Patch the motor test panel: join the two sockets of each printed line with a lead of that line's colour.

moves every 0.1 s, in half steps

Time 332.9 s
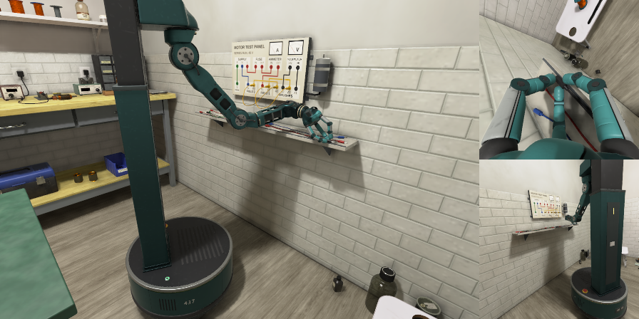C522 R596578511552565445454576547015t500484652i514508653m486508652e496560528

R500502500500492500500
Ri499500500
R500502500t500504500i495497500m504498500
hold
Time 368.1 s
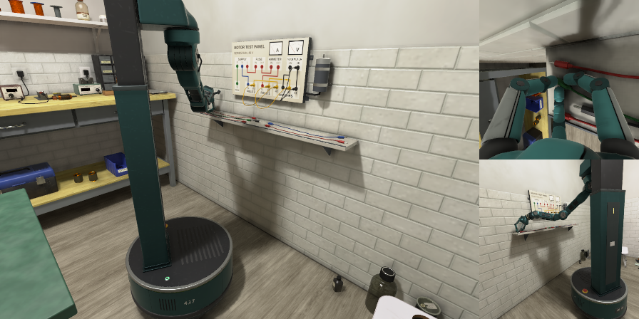C522 R442579688491580560512560421013t500488649i515509651m486508651e446551574

R503500488534488506500t500497502i501500501m499501501
R505498489532492506500
R504498493519496503500t500497502i500500501
Rt500498501
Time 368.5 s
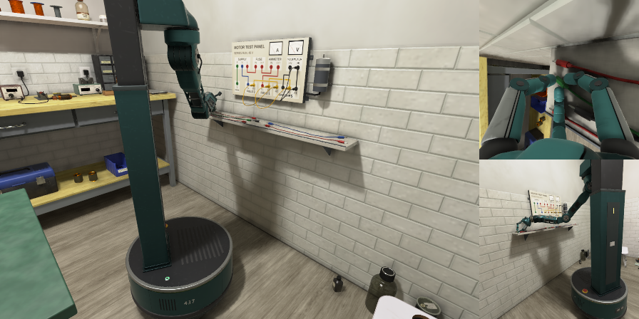C522 R443578687485566574514575436017t500485651i516509652m485508652e448558567

Rt500497501m499501501
Rt500497501m498501501
Ri501500501
Rt500498500i501500500
Rt500499500
hold
R500500500500498500500
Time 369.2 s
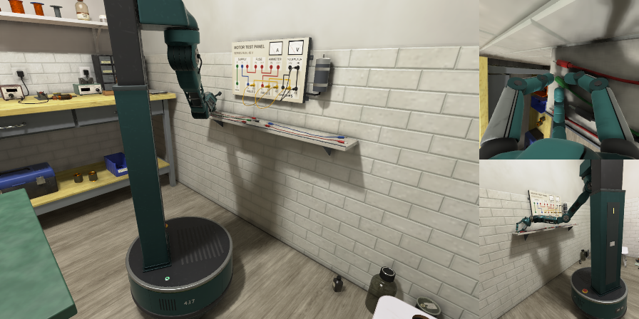C522 R442578687484566574514575436021t500481652i516509652m484509652e448558567

R499502502499492502500
R501504503499488502500t500503500i497498500m503498500
R501506503500490500500t500504500m504498500
R500508500t500504500i497498500m504498500
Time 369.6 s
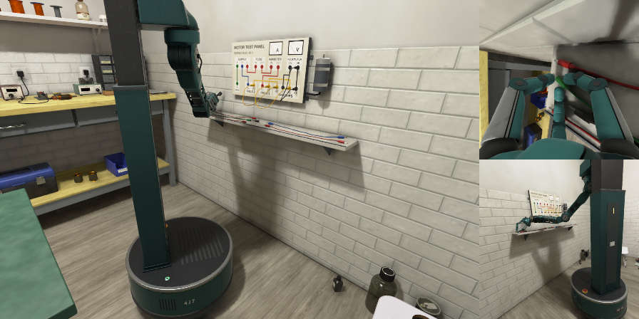C522 R442578687479566573517575437016t500484652i514508652m486508652e450557569

R500508500t500504500i497498500m504498500
Rt500504500i501501500m499500500
R500506500t500504501
Rt500501499i497498499m504498498
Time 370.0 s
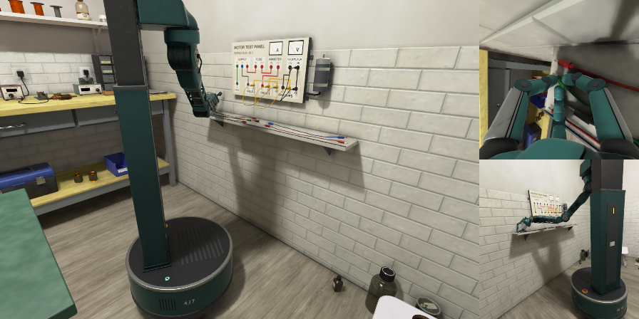C522 R442579687479565573518576437010t500489652i513507652m488507652e450557569

Rt500503497i493496497m508495496
Rt500505496i489494495m512493494
hold
hold
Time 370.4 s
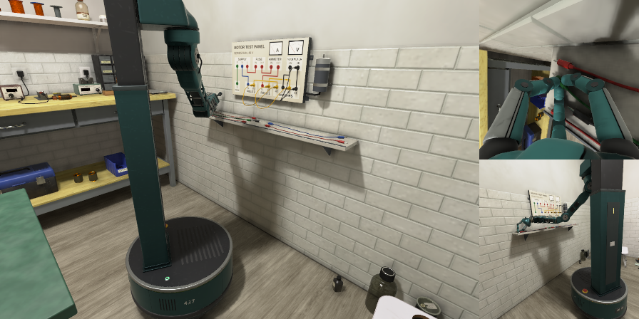C522 R442579687479565573518576437005t500494649i512507651m489506652e450557569

hold
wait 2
R498494499
R498484496500498500500
R493478481503488495500
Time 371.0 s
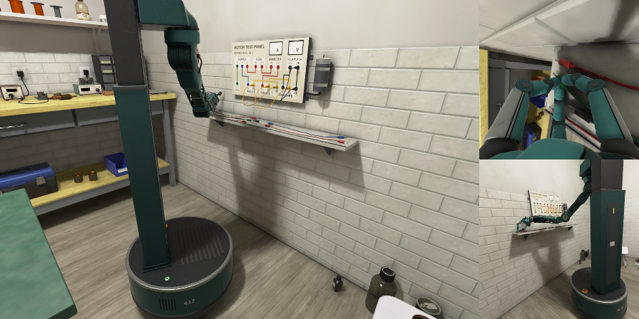C522 R442578687479566572518575437005t500494648i512507652m489506652e450557568

R490482460505474489500
R485488435508458484500
R483492424513448480500
R482500426513448480500
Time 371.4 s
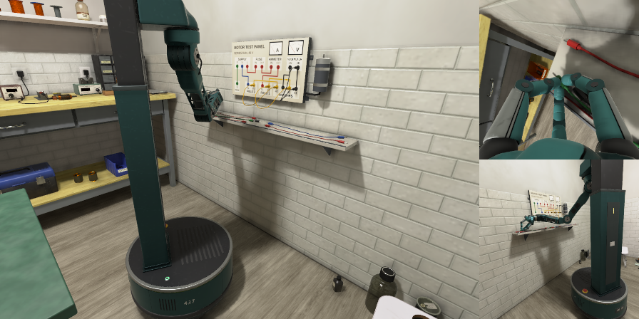C522 R439575677469565570538576447004t500494648i512507652m490506652e453562562

R484506437511456483500
R487514461505474492500
R492518483
R496514495t500498501i493496496m506496496
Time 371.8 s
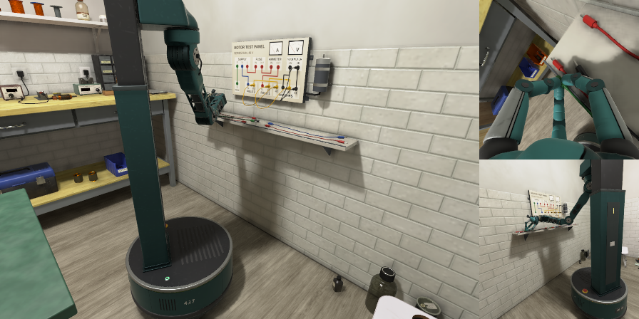C522 R436576666458564565557574464004t500494648i512507652m490506651e455564559

R498508499498498499500t500494503i497499499m501500499
R502502501500496500500t500491504i501500500m497502501
R503502502500494500500m496502501
R502504501i501500500m497502501
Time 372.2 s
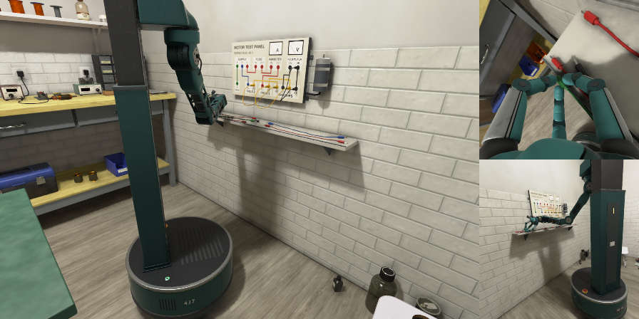C522 R436578666457564564558574466013t500486652i513508652m487507652e455564559

R502504501t500502500m499501500
R500502500t500502499i499499499m502499499
Rt500505498i494497497m507496497
Rt500507497i490494495m511494495
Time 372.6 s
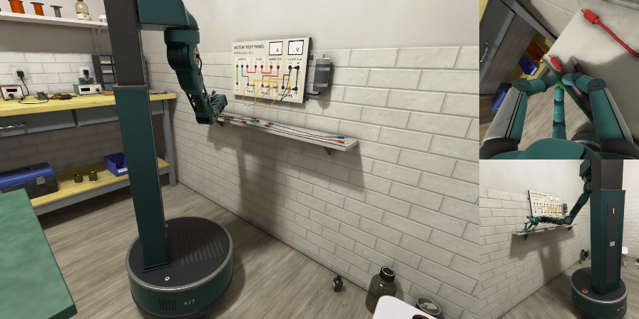C522 R436578666456564563558574466012t500487652i513508652m487508652e456563560

Rt500506497i490494495m511494495
Rt500505498m510494495
Ri490494495
hold
